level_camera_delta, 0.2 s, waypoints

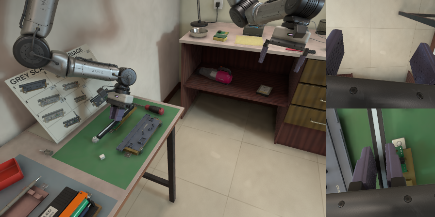R -218 543 684, -28 82 -50, -87 0 48, 17. L 356 299 624, -24 94 -23, -84 -8 54, 94. Base. Camera 621, -2 60 80, 100 4 0

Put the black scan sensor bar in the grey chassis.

R546503485500496500484 L500500500 B500500500
